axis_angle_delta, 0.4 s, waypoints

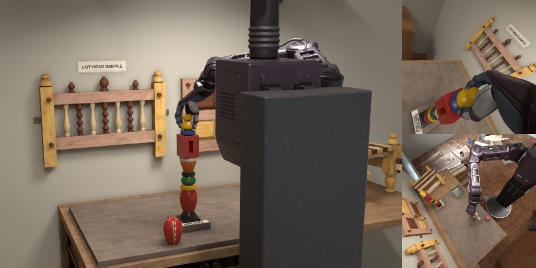R 596 -61 353, 0 0 -100, 88 48 0, 35, tips 12 16 104, 20 62 105, 5 63 105, -8 33 51, -18 33 46. Base. Camera -898 576 631, 89 -41 -19, -42 -91 0

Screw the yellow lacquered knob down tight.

position: 0.2 -0.1 0.0; rotation: 0.01 0.01 -1.00 52.4; gripper: 2.1; thumb: 0.2 0.6 0.0; index: -0.1 -0.3 0.0; middle: 0.0 -0.4 0.0; ring: 0.0 0.0 -0.3; little: 0.0 0.1 -0.2
base: 0.0 0.0 0.0
